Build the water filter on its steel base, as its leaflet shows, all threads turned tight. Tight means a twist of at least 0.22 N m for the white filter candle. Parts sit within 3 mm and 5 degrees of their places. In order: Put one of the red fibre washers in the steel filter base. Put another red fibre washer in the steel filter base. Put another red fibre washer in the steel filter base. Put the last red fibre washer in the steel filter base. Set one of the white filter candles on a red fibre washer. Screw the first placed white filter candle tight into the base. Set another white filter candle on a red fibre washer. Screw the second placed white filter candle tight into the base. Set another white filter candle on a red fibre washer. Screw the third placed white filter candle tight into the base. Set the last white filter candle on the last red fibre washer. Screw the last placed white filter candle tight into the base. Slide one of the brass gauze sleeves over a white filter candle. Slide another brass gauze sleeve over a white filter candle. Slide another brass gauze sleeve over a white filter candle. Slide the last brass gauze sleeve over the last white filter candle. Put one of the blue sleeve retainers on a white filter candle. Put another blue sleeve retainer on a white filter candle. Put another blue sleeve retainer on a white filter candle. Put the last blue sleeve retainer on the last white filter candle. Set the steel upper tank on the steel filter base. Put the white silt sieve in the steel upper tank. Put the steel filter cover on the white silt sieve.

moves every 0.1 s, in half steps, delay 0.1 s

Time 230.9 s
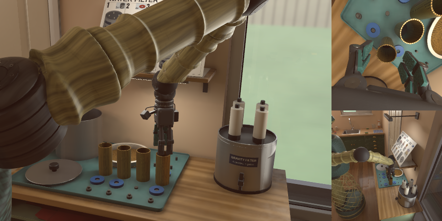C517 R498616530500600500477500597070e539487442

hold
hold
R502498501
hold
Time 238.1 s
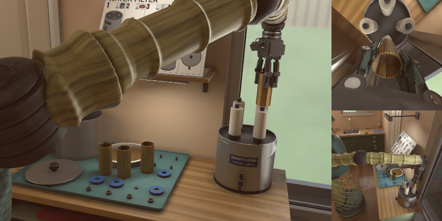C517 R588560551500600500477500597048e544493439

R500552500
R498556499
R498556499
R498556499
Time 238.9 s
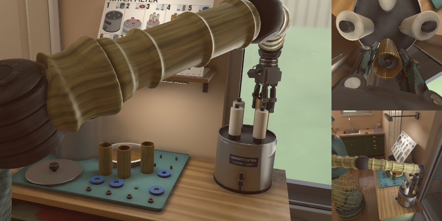C517 R588584551500600500477500597048e546503441

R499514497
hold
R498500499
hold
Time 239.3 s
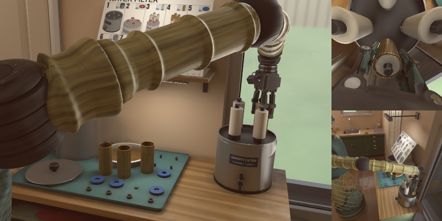C517 R588587551500600500477500597048e547503441

hold
R498498499500500500512
hold
hold
hold
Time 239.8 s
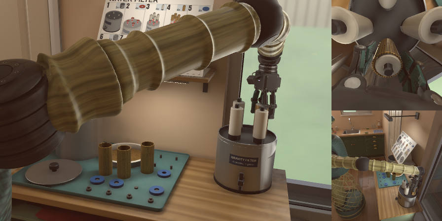C517 R588587551500600500477500597061e547503441

R500496500
R500482500
R496464500
R487446494
R476436489
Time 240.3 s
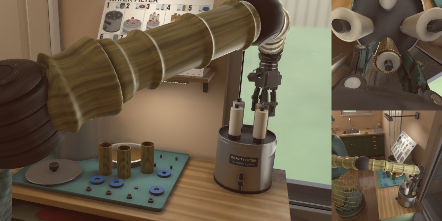C517 R587582551500600500477500597061e546499439

R455430478500498500500e509448460
R436426467e512438444
R425426462499498502500e509436441
R420428459499496502500
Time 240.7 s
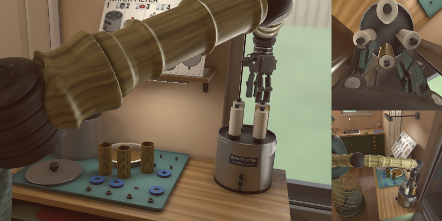C517 R575565544500600501476500597061e548486428

R417434460
R418436458497496501500
R416440458497496503500e498454451
R410446457498496504500e500462452
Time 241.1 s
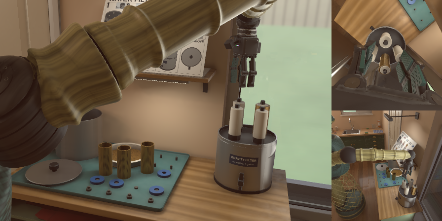C517 R557551535500600500473500596061e548473416

R405458457e497464457
R401470457499498502503e495466463
R397490460498496504500e495472472
R398510463497496503505e493480481
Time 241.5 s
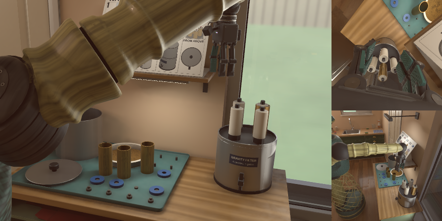C517 R539545527500600501471499596064e547466407

R403534467e494488493
R407554473499498502500e497496503
R412566480e495500515
R417574484499498502503e490504526
